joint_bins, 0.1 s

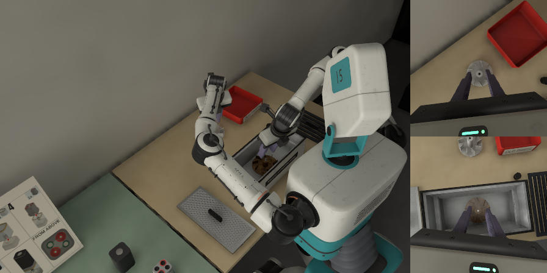R joints 119 13 -92 118 -80 88 -68, 349 -6 102, 31 -4 -95, -14 -99 0, 42. L joints 105 8 -101 58 99 -76 29, 635 26 81, 28 -10 -95, -34 -94 0, 42. Torso joints 214. Base. Camera -262 704 1147, 57 -40 -72, -62 -78 -5

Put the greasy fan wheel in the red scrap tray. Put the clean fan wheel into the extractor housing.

125 127 125 130 123 125 131 83 125 128 127 130 125 131 130 84 128 128 128 128
